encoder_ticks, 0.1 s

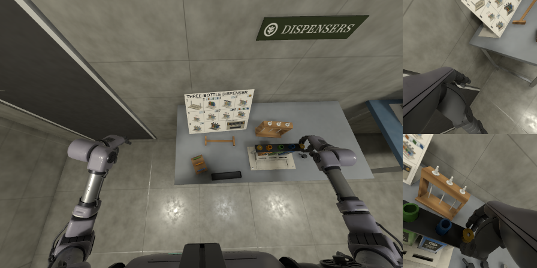R joints -12 52 85 46 -38 12, 419 -604 152, 0 0 -100, 98 -19 0, 34, tips 15 22 124, 23 72 125, 5 70 125, -12 43 57, -28 39 52. L joints -6 35 122 29 -88 -2, 394 404 240, -22 22 -95, -92 26 28, 96, tips 15 12 123, 26 -105 124, 5 -106 125, -16 -106 122, -40 -102 103. Torso joints 729. Base. Camera 216 -2 916, 36 -1 -93, -3 -100 0
1908,2638,3020,2566,1614,2180,34,15,22,124,23,72,125,5,70,125,-12,43,57,-28,39,52,1975,2448,3432,2381,1041,2020,96,15,12,123,26,-105,124,5,-106,125,-16,-106,122,-40,-102,103,729,0,0,2048

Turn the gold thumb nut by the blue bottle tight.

1905,2638,3024,2562,1615,2185,38,15,21,124,23,74,125,5,73,125,-12,42,62,-27,38,58,1975,2448,3432,2381,1041,2020,96,15,12,123,26,-105,124,5,-106,125,-16,-106,122,-40,-102,103,729,0,0,2048
